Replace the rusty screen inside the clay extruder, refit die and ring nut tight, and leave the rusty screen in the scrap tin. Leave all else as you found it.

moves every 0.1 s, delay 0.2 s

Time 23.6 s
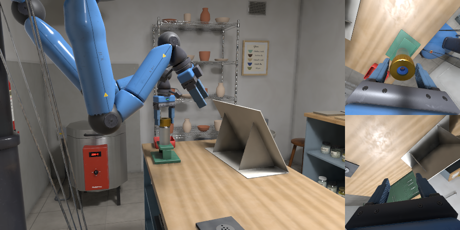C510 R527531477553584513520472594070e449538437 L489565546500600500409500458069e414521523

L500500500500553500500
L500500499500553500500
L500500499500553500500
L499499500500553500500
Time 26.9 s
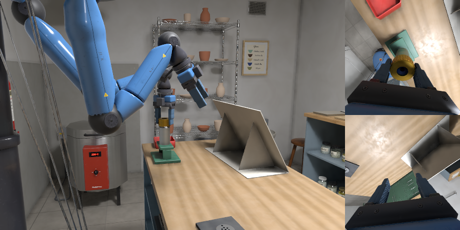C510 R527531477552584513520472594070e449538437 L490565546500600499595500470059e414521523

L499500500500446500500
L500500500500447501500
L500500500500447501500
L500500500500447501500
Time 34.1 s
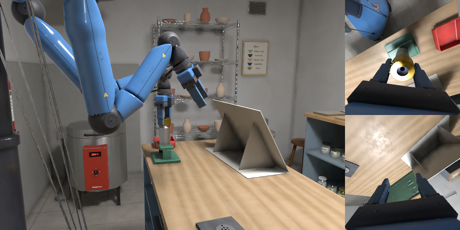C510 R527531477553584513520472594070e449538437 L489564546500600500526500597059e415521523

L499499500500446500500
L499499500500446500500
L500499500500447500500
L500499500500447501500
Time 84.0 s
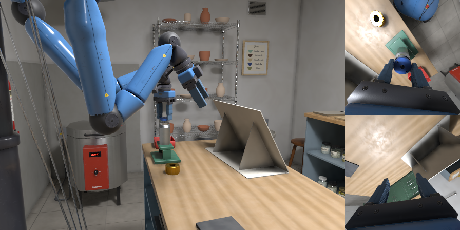C510 R527531477552584513520473594071e449538438 L490560546500600500422500562047e415520524

L500505500
L500503500
hold
hold
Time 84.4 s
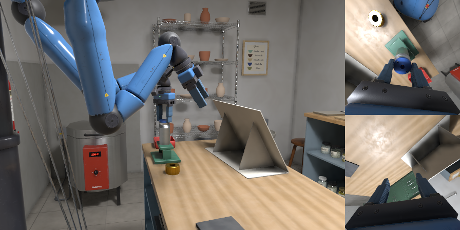C510 R527531477552584513520473594071e449538438 L489562546500600500422500562047e415521523

L500501500500500500518
hold
hold
hold
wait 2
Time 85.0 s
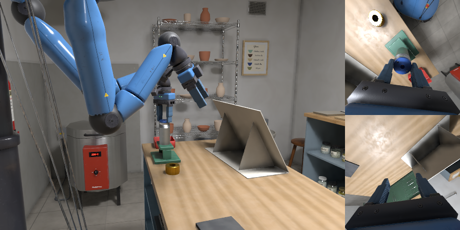C510 R527531477552584513520473594071e449538438 L489562546500600500422500562058e415521523

L499497498500499500500
L498490495500498500500
L496490488500496500504
L493504476500490500500
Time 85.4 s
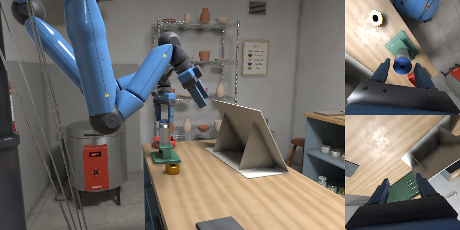C510 R527531477552584513520473594071e449538438 L489560545500600500420500560069e415521523

L490519466500484500504
L490526462500482500500
L493527461500482500504
L500528461500481500500
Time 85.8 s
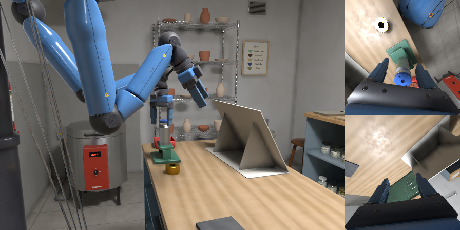C510 R527531477552584513520473594071e449538438 L485567532500600500410500543073e409526517

L507529463500481500504
L515529465500482500500
L521527467500482500504
L524525470499482499500
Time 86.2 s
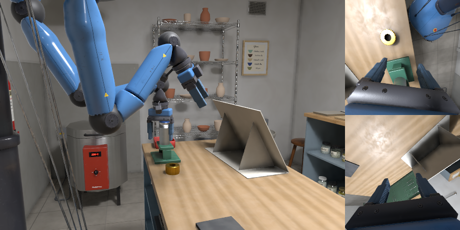C510 R527531477552584513520473594071e449538438 L489581514499600500401499513085e409526510

L523522474499484499500
L517516481500489499500
L511509488500493499500
L506504495
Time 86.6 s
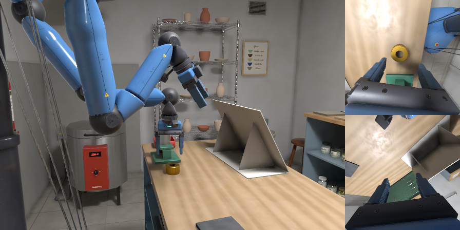C510 R527531477552584513520473594071e449538438 L497589505499600500400499493085e418521506

hold
hold
L500500500500500500500
L500500500
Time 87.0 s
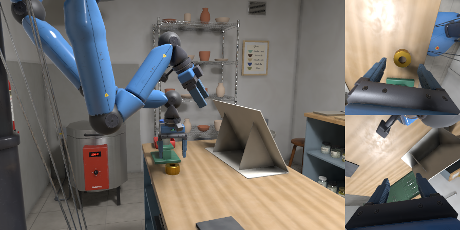C510 R527531477552584513520473594071e449538438 L498590503500600500400500490085e419519506

hold
hold
L499506500
L499512500
L500515500
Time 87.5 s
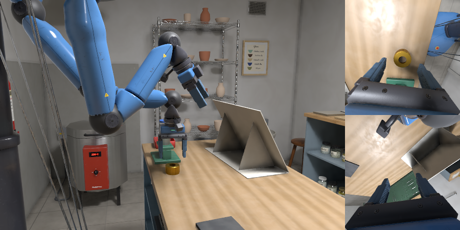C510 R527531477552584513520473594071e449538438 L498592503500600500400500490085e420519506

L501515499
L500512499
L500509500
L500506500
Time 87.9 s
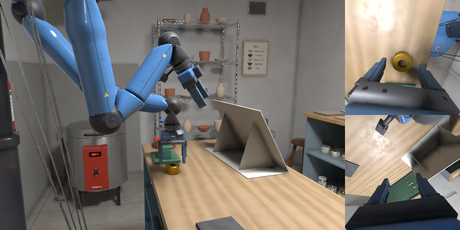C510 R527531477552584513520473594071e449538438 L498598503500600500400500490085e421518506

hold
hold
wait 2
L500506500
L500513500
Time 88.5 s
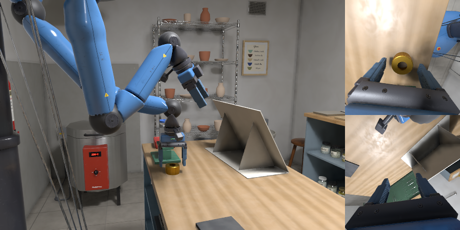C510 R527531477552584513520473594071e449538438 L498599503500600500400500490085e422517505

L500514500
L500511500
L500506500
hold
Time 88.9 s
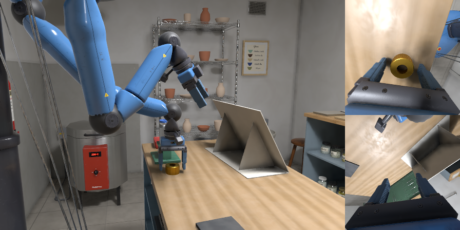C510 R527531477552584513520473594071e449538438 L498604503500600500400500490085e425514505

hold
L499500500500500500460
L499500500500500500460
L500500500500500500460
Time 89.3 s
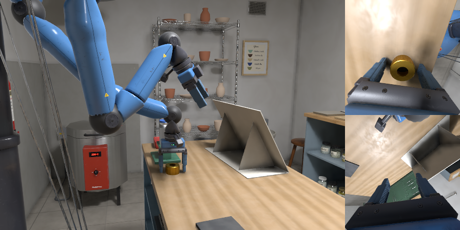C510 R527531477552584513520473594071e449538438 L498605503500600500400500490085e426514505

hold
L500499500500500500460
L500499500500500500460
L500499500500500500490
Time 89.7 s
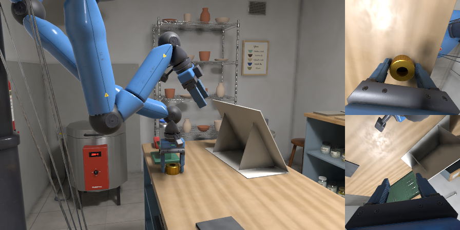C510 R527531477552584513520473594071e449538438 L498606503500600500400500490059e425514505

L500499500500500500490
L500499500500500500490
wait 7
L500499499
hold
hold
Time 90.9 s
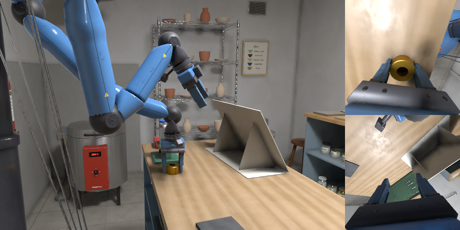C510 R527531477552584513520473594071e449538438 L498606503500600500400500490059e426514505

hold
L499486501
L499474503500498500500
L498471508500492500500
L497472512500486500500
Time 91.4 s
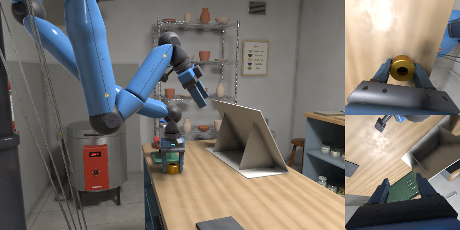C510 R527531477552584513520473594071e449538438 L498600503500600500401500489059e422517506

L496472514500483500500
L496472516500482500500
L496472516500481500500
L496472516500481501500
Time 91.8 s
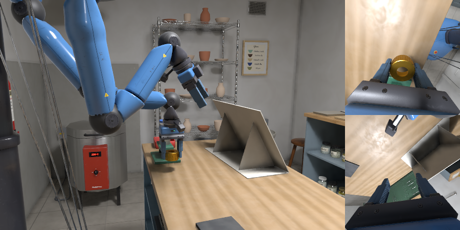C510 R527531477552584513520473594071e449538438 L497588510501600500406501466059e417521508

L497472516500482501500
L497471516500482500500
L496472516500481500500
L496472516500481500500
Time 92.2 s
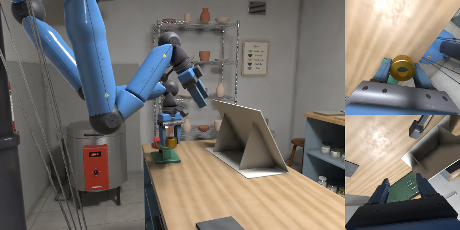C510 R527531477552584513520473594071e449538438 L496577516500600500418500443059e416522511

L496472517500481500500
L496472517500482500500
L497473518500482499500
L497473519501482497500
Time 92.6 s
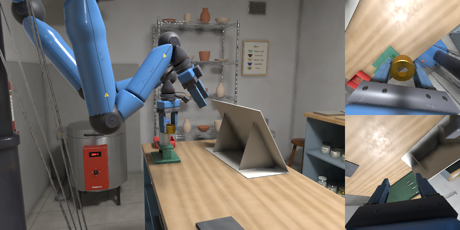C510 R527531477552584513520473594071e449538438 L494565523501600499437500422059e416522514

L497476520501482495500
L496480521500482494500
L495487525500483496500
L494495527500483499500
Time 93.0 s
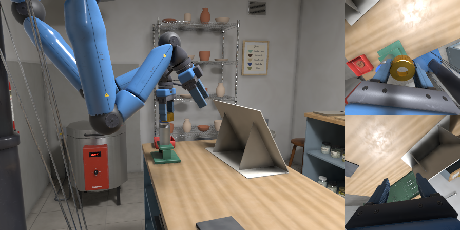C510 R527531477552584513520473594071e449538438 L493554532507600501461503408059e415522518

L494505525499483503500
L494512521498485506500
R500500500 L496511515498489505500
L497507510499492504500
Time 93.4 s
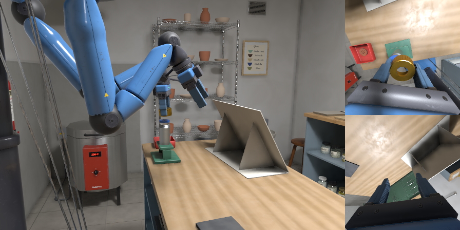C510 R527531477552584513520473594071e449538438 L490555544504600501489501401059e415521522

L498503504
hold
hold
hold
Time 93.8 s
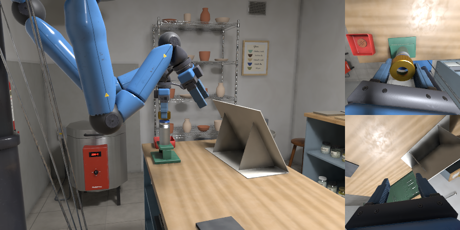C510 R527531477552584513520473594071e449538438 L490557547500600500496500400059e416520524

hold
L500500500
L500502500
L500504500
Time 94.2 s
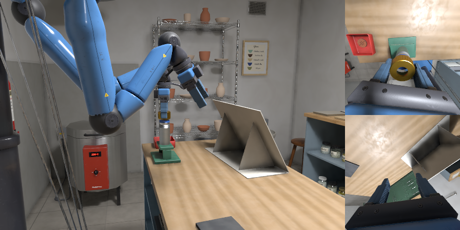C510 R527531477552584513520473594071e449538438 L490557546500600500496500400059e416520524

L500504500
L499504500
L499505500
L500505500
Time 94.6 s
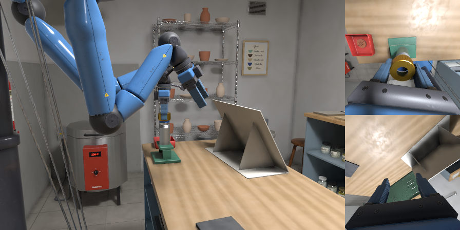C510 R527531477552584513520473594071e449538438 L490559547500600500496500400059e415520524

L500505500
L500505500
L500505499
L499504499
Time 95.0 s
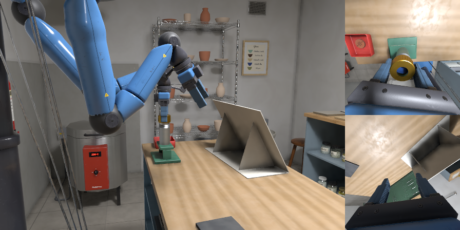C510 R527531477552584513520473594071e449538438 L490562547500600500496500400059e415521523

L499504500
L500505500
L500504500
hold
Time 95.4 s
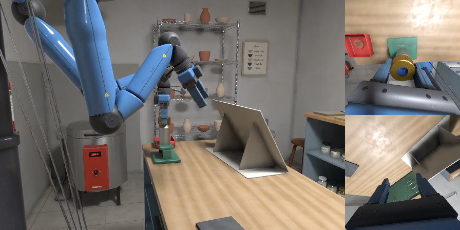C510 R527531477552584513520473594071e449538438 L490564546500600500496500400059e415521523

hold
L499501501500522500500
L499501501500544500500
L499501501500552500500
